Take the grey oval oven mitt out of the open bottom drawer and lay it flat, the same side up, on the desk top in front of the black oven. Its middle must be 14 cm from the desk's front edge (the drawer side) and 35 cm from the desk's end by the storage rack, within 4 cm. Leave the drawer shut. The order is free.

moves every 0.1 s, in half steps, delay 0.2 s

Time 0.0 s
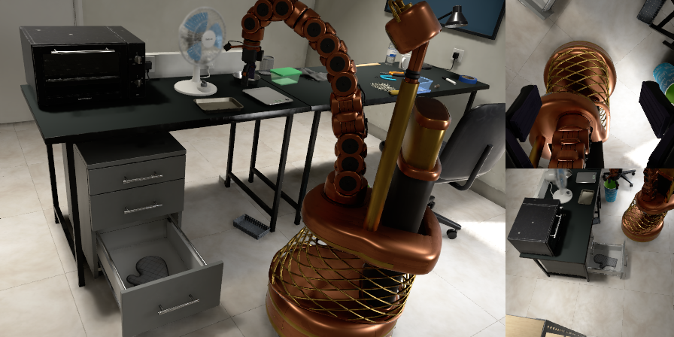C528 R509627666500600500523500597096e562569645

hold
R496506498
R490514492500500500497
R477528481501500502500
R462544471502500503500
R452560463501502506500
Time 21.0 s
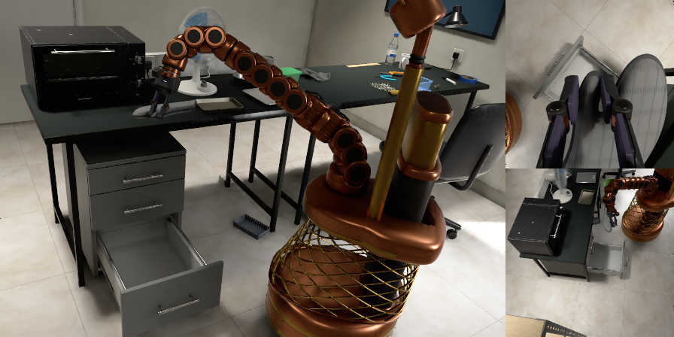C528 R434643606477586455405491531022e505598630

R500460500e500458500
R502460499e500460500
R500464500e500464500
R499464503e500464500
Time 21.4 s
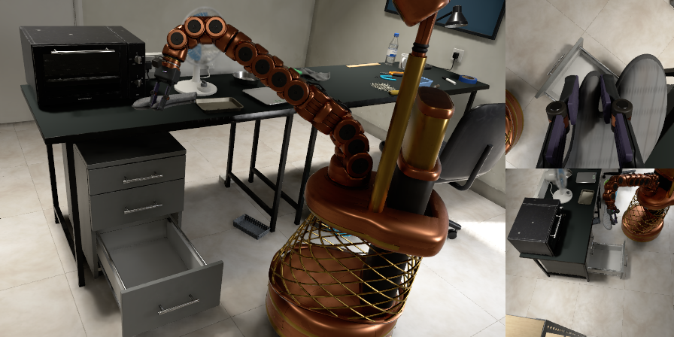C528 R433635606477586455405491532022e505590630

R501462502e499462498
R500460500e501460497
R499464498e502456499
R500472500e503456501
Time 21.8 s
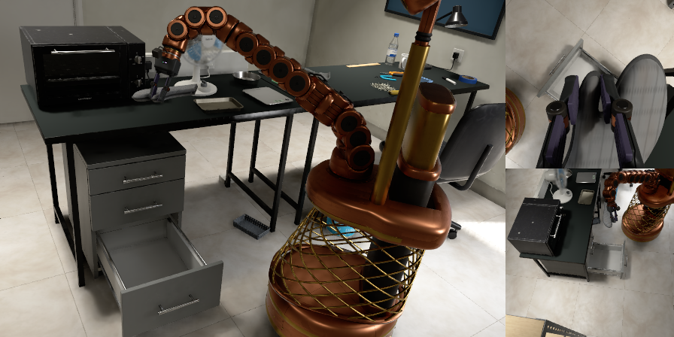C528 R434628606477586455405491532022e505583630

R501478502e503468501
R501484502e502482499
R500492500e499492498
hold
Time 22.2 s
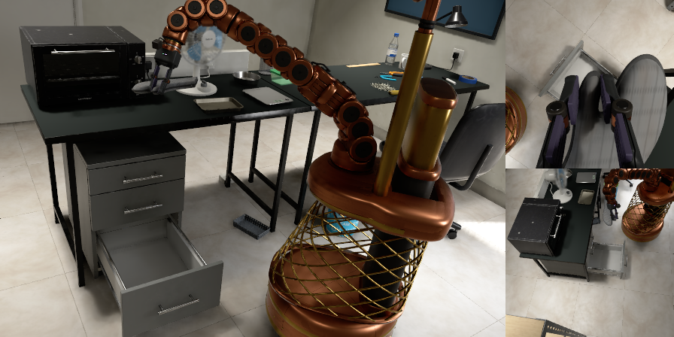C528 R434621606477586455405491531022e506574630

hold
hold
R499498503
R499504510
R497512523501500502500
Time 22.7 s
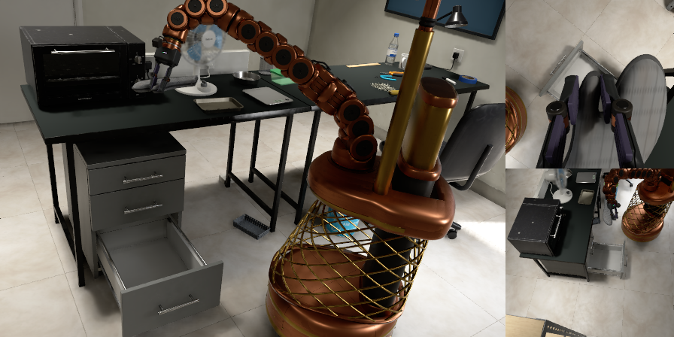C528 R434621606477586455405491531022e506573630

R493526544501502502500
R488540563501502502500
R487552580502502503500
R487556587503504505500
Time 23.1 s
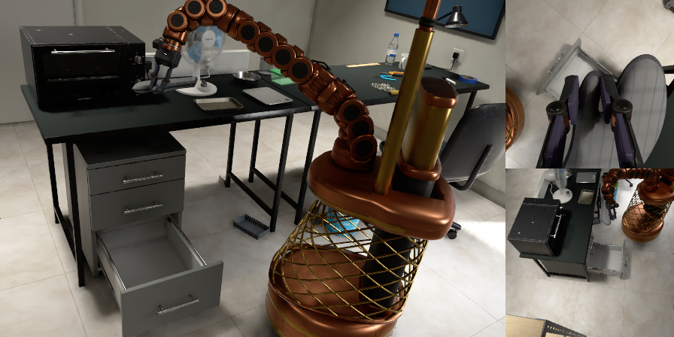C528 R433624611476586455406491532022e505575633

R486556590503504505500
R484558591502504503500
R484560591502504503500
R484558591501504506500e491546559
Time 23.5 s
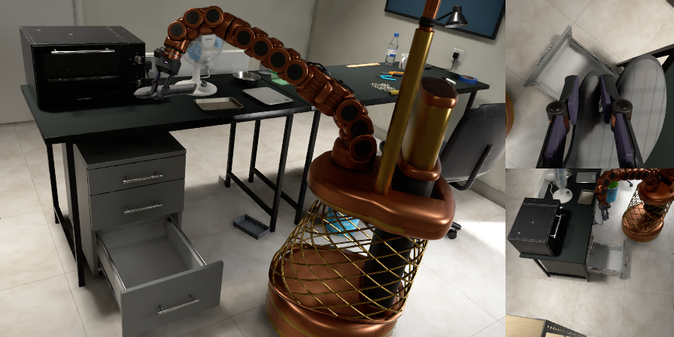C528 R430634626474586456406488533022e504583643

R486558590501504506500e492548561
R486562585502506503500e490548562
R485562572502504503500e490552553
R486562559
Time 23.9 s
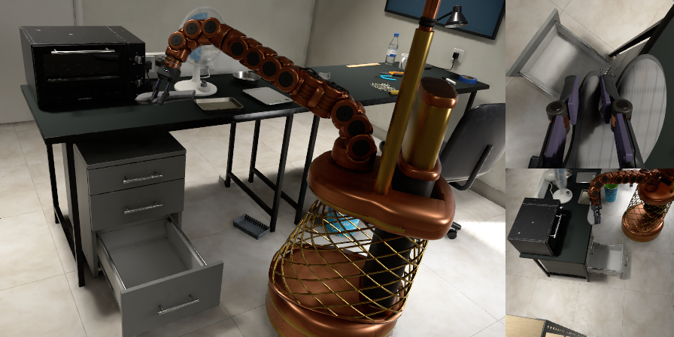C528 R426648648470585457408485535022e501595656

R488560542500502504500
R491560528
R492550518501502502500
R492546514
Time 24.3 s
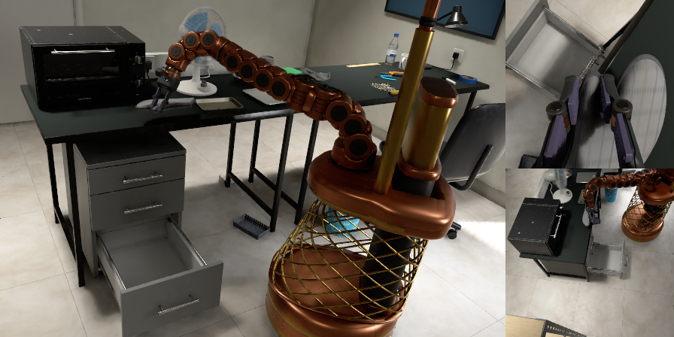C528 R423662661468585458408483537022e498609665

R493538509
R496528505500502500538
R497512502
hold
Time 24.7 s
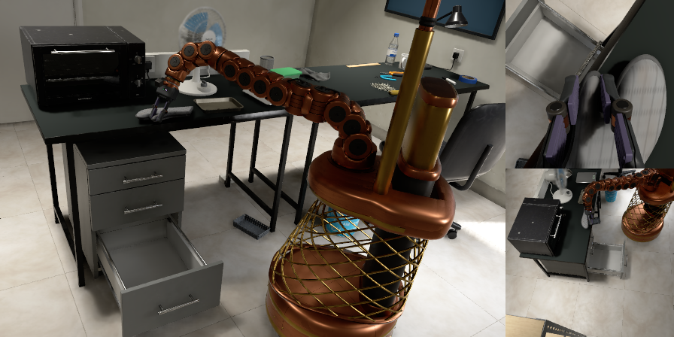C528 R422672664467585459409483537022e497617668

R500498500
hold
hold
hold
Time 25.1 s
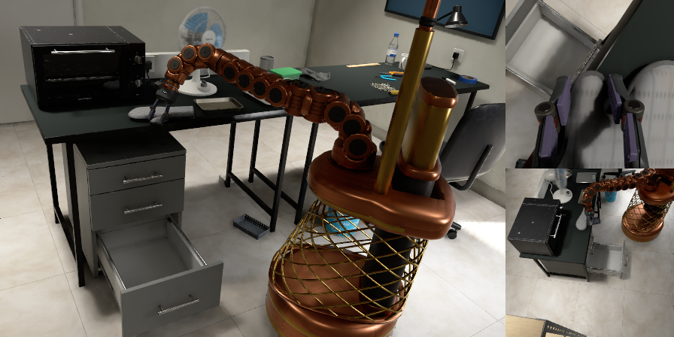C528 R422674664467585459409483538043e497618668

hold
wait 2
R501490497
R502476496500502500500
R504458495498506501500
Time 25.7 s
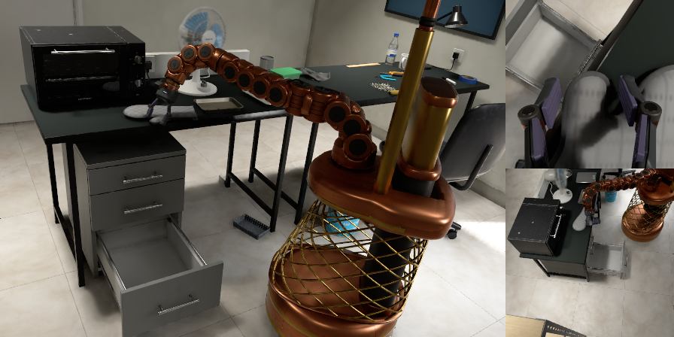C528 R422674664467585458409483538060e497618668

R506452499497510499500
R508460505497516499500
R506472510498520501500
R507490516496526500500
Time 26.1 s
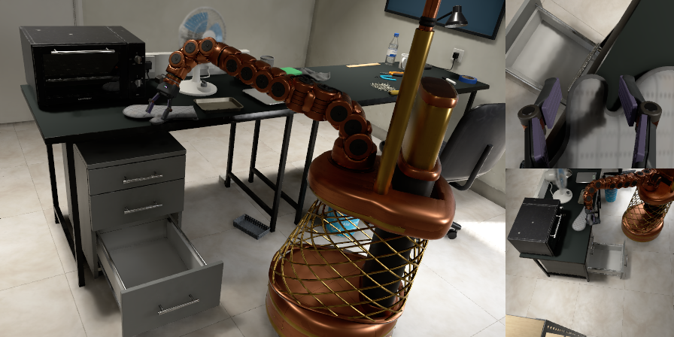C528 R423666663465584459411483542060e499610666

R510494524494532501500
R512500528494536501500
R511498526496536500500
R510502524495534499500
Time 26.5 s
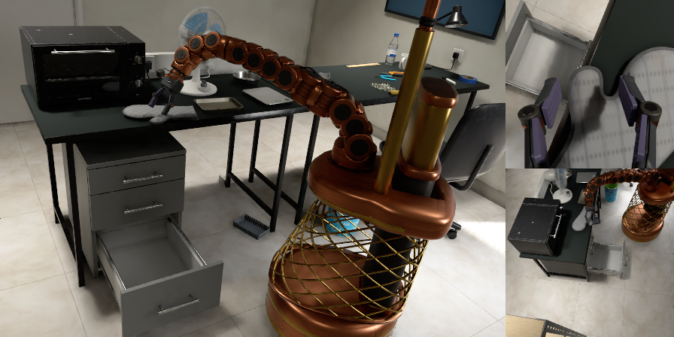C528 R424663667457582463421484559060e504600666

R509498527494536501500
R514502527494536501500
R513500525494536501500
R511498526496536500500
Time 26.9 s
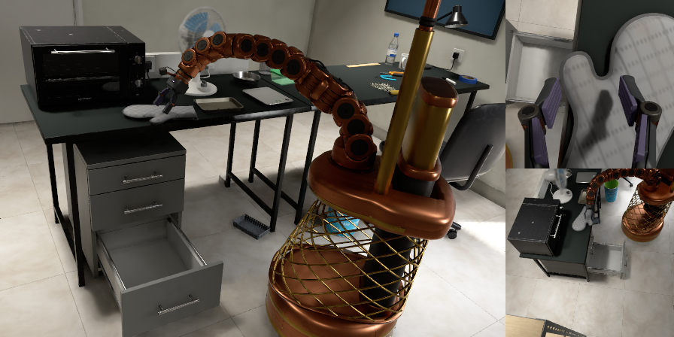C528 R426663673448581472439487578060e511593667

R511500526496536500500
R512500528494534501500
R512500528493534500500
R510500529493536500500
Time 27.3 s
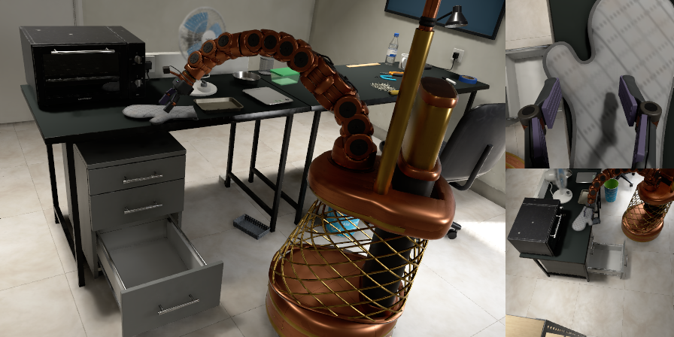C528 R428663678441579484462490592060e516588668

R511500526494536501500
R513502525494536501500
R511502526496534500500
R509500523496530500500
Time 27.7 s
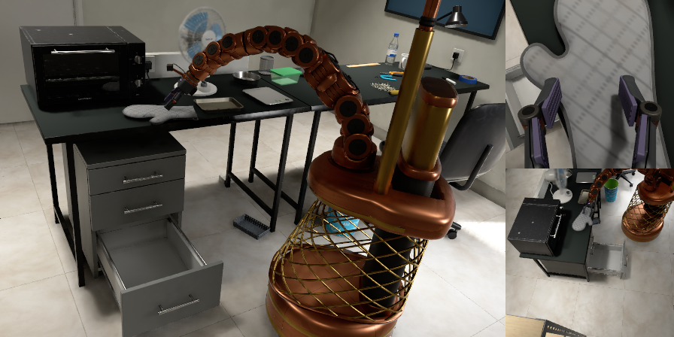C528 R431663684437578495487496599060e520585668

R507506516496524500500
R503516512497516499500
R499526505
R497528502500502500500
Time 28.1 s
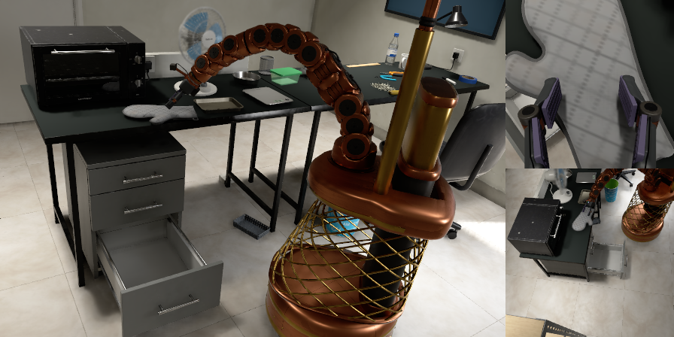C528 R433664689437578506509499600060e520583666

R494522501
R486512499
R471510499
R454508497
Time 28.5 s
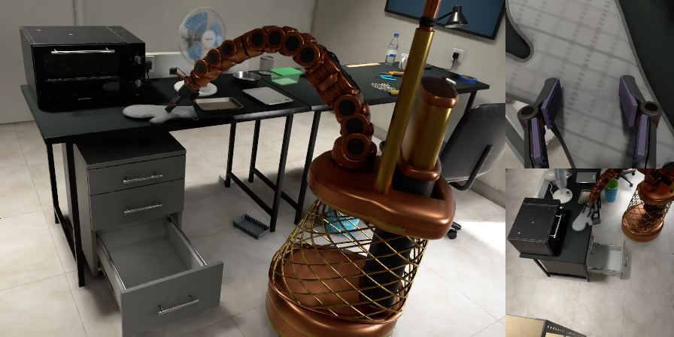C528 R432669690438578508513500599060e518586666

R442506497
R435504497
R433506498
R434506495
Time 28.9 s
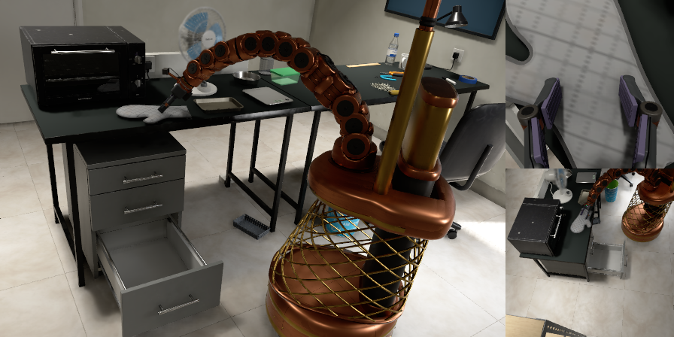C528 R424669689438578508512500599060e511591664

R433504498
R438504497
R442504497
R449504496e470560504
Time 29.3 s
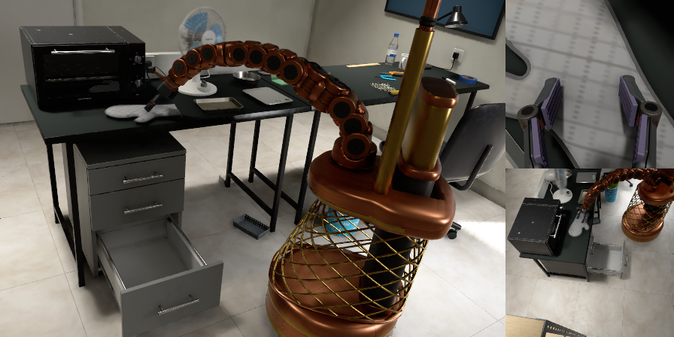C528 R410670689438578508513500599060e501601662

R460506496
R476504498
hold
R497504502
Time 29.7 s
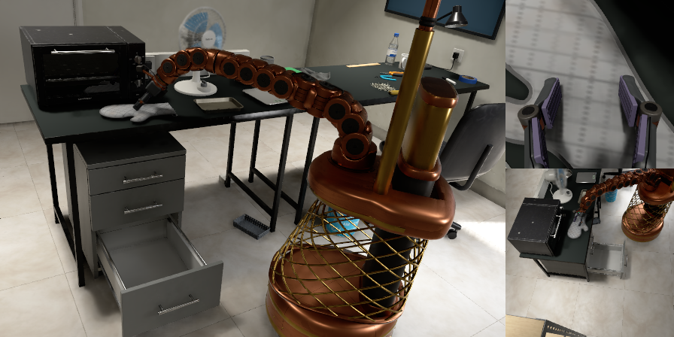C528 R400670689439578508513500599060e494614662

hold
hold
R498506501501500502500
R498506501500502504500
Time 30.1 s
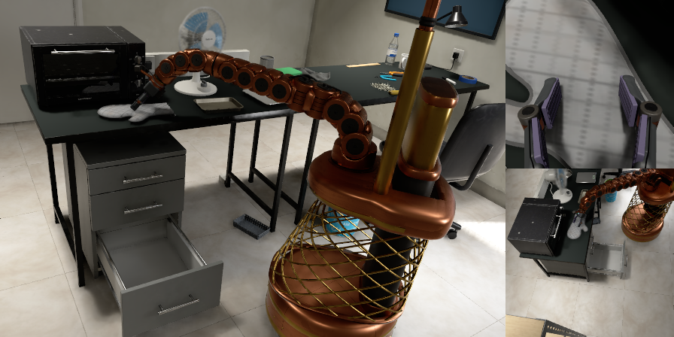C528 R398670688437578508512500599060e493616663

R492506502501502506500
R483506503501502506500
R474506504501502509500
R468506505502504511500
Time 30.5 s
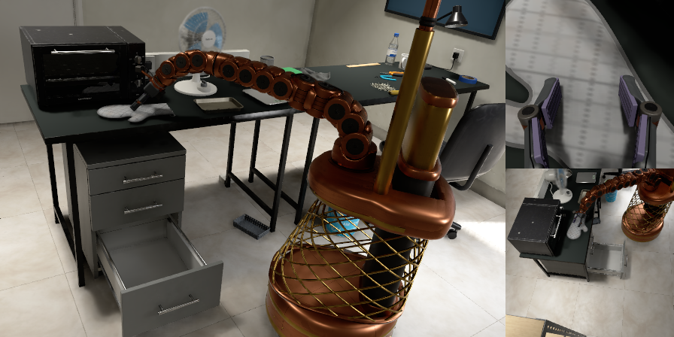C528 R397670689435576509513500599060e494615662

R468506505502504511500
R474508504502502508500
R483508503
R491508501501500502500
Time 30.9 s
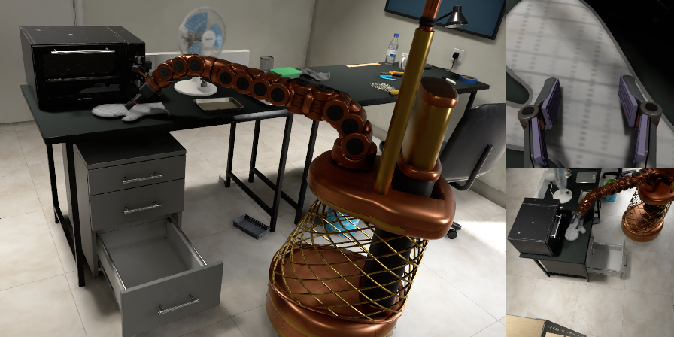C528 R391670689430571511515500599060e492622662

hold
R500506500
hold
R500504500
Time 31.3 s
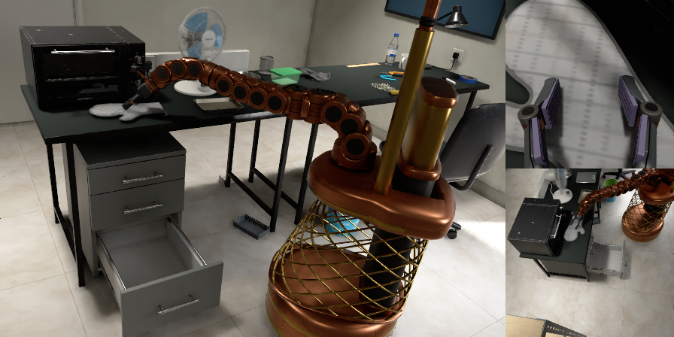C528 R389670690429569511516500599060e491629662

hold
hold
R502496499
R506484499
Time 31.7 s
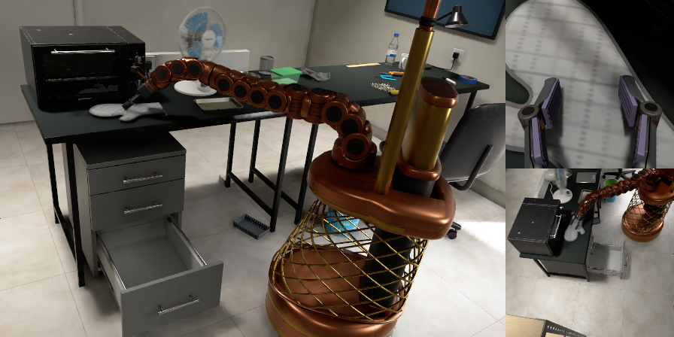C528 R389670690428569511516500599060e491628662

R511474496
R522472489500502500500
R524472486e518430475
R530474480501502497500e516442467
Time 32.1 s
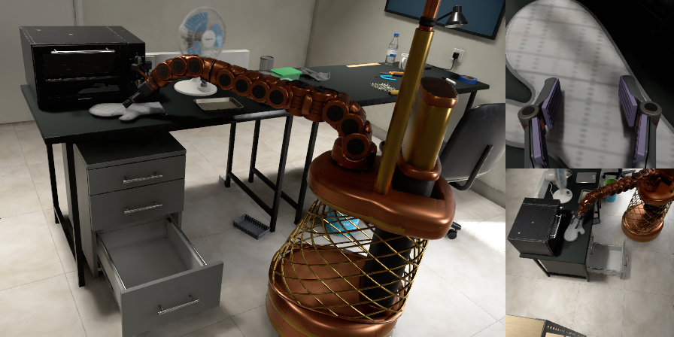C528 R390668690428569511516500599060e492621661

R537480473e525444464
R547480465501504497500e536436462
R550482459501504497492e540440465
R553486448502506496500e543446458
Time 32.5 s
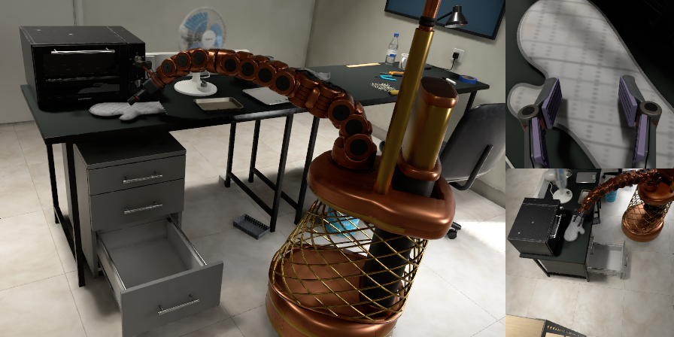C528 R397663685428569512517500599060e497606656

R554496438502508496500e543446463
R551500430501508497488e535448470
R547500435501506497500
R543502435501506497500
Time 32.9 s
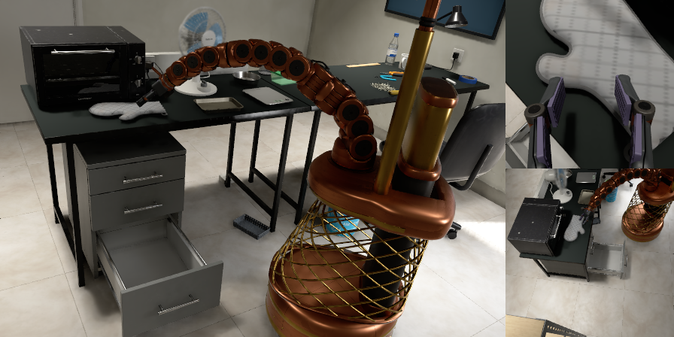C528 R407660676429569515520499598052e506593648

R543506439500508496492
R545510438500508496500e515470442
R543512439501506497489e517480439
R540518439501506497500e514488429
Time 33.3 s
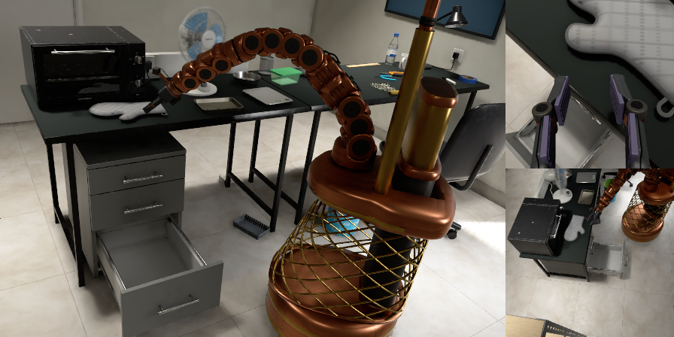C528 R418661659430569520526498597039e511583639

R541524443501506497500e512498423
R541528443501506497496e513506420
R541538443501508497500e512520414
R538546443499508498500e512530414
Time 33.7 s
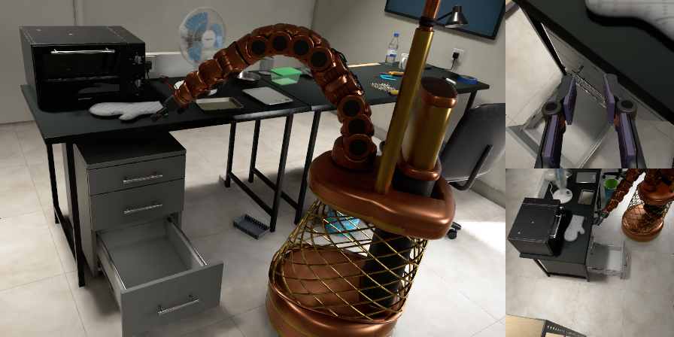C528 R427664646432569524530496595029e514581622

R540556446501508497497
R543564447501508497500
R543570444502508499496
R546576440502508499500
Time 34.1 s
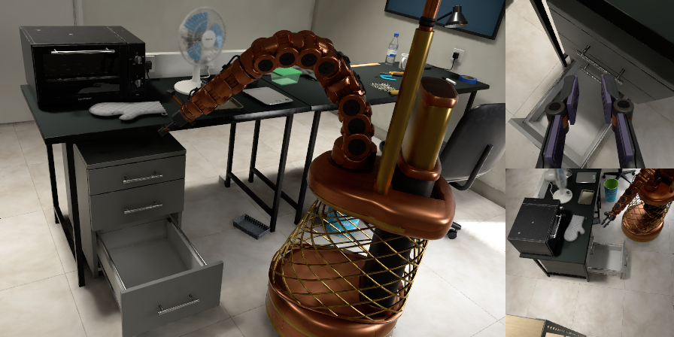C528 R437674635434570528535495593022e518587603

R548582439501508497497
R550584440501510497500
R550584440501510497497
R550582440501508497500
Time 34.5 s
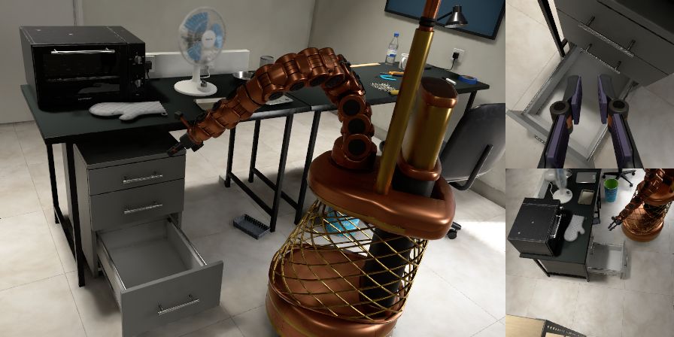C528 R447690623436570533541494591015e525603584

R551580442501508497497e516554444
R553582441502510496500e508546447
R552584439502510496500e500546449
R550582440501510497500e497546453
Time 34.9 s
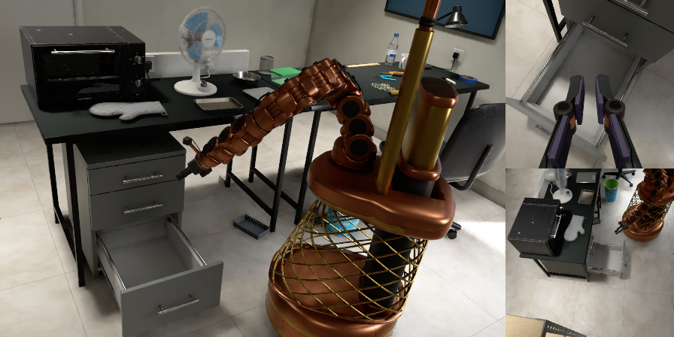C528 R457707610439570538547493588009e532617570

R550584440501510497500e494550455
R548584444501508497500e497554460
R547586446501508497491e498562466
R544592448501508497500
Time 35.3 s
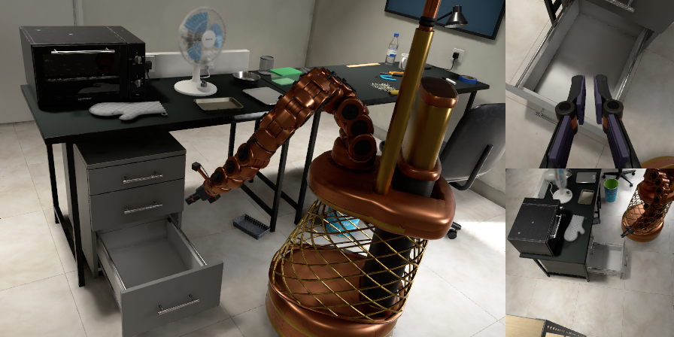C528 R468725597443570542553491585009e532628559

R538594454502508499500
R536598462502508499500
R531598465499508498500e478582499
R524596474499506498500
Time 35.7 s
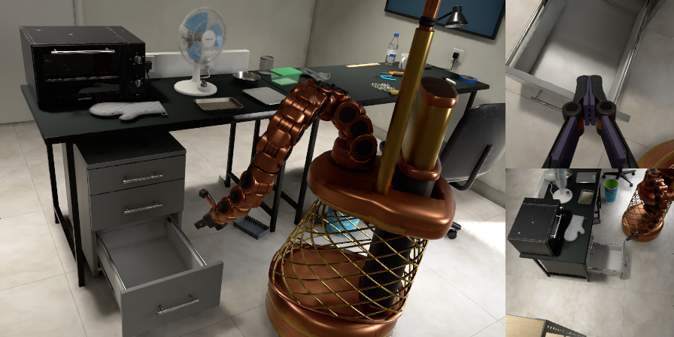C528 R477742588447570547557489581000e531643554

R518588480499504498500
R513566487499502498500
R508544490
R502522496498500501500
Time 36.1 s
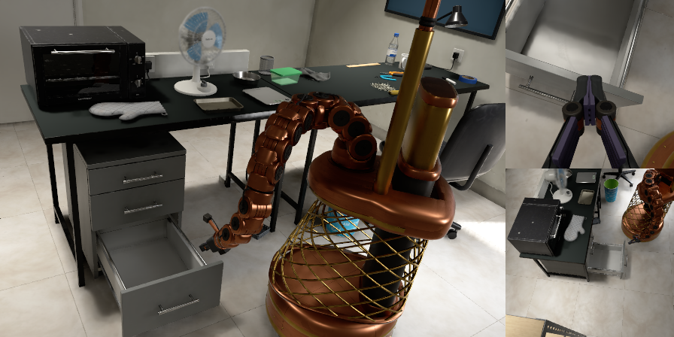C528 R483764581451570551562487577000e526662555

hold
hold
hold
hold
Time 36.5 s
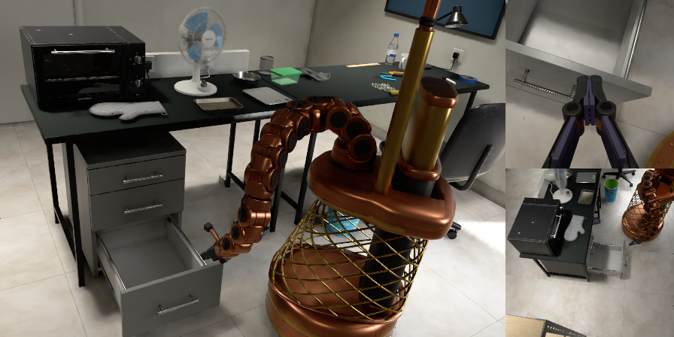C528 R484771580451571552563487577000e525668557

R499504498
R499516498e500516496
R500530500e500530493
R500540500e501540495
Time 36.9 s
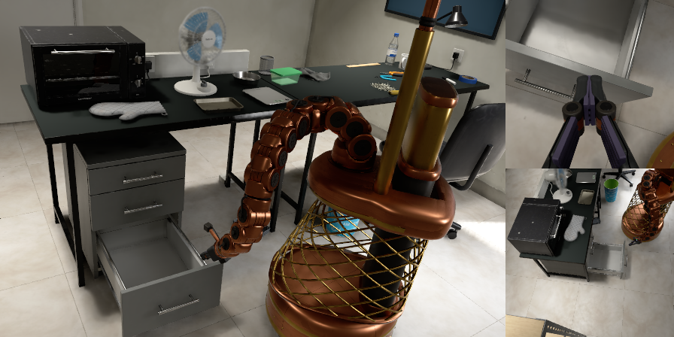C528 R484771580451571551563488577000e525668557

R500548500e500550500
R500560500e498562504
R501560502e496560505
R500552500e498554504
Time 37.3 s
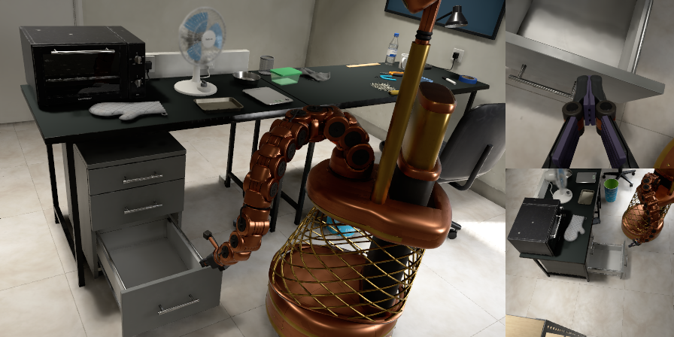C528 R484781580451571551563488577000e525676557

R500544500e500546500
R500544500e500544500
R500546500e500546500
R500548500e498548501
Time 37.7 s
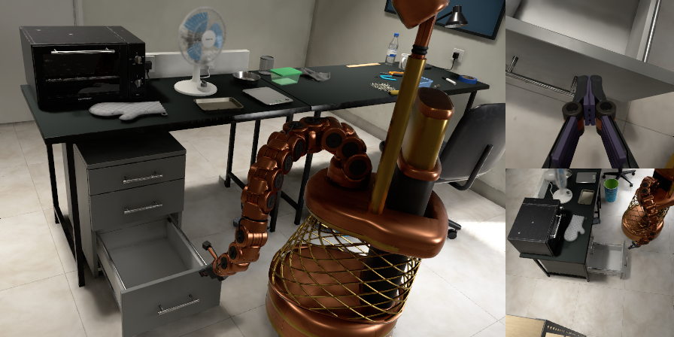C528 R484792580451571551563488577000e525688557

R500546500e501546497
R501544502e500544500
R500538500e501538497
R500528500e501528495
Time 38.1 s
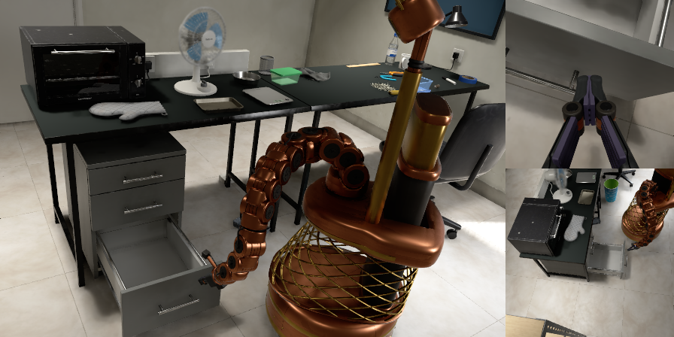C528 R484802580451571551563488577000e525698557

R500514500
hold
hold
R500502500
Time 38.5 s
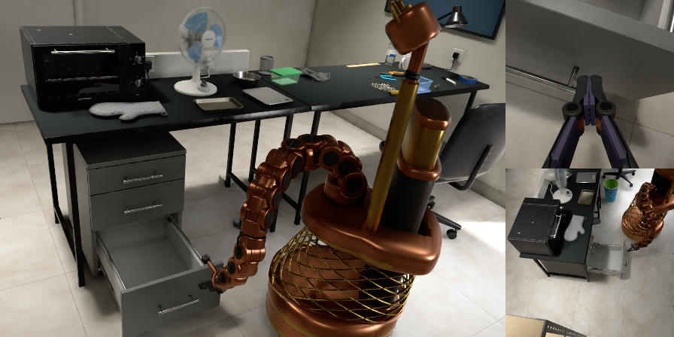C528 R484807580451571551563488577000e526704557

hold
hold
R498500504
R493500511
R486500523
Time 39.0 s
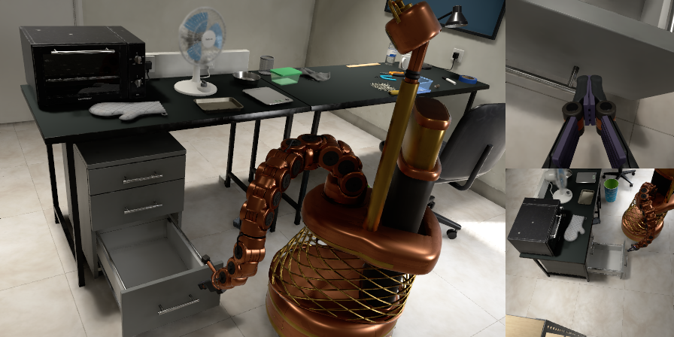C528 R484807580451571551563488577000e525704557

R478500534
R474500543
R470500548
R462500562
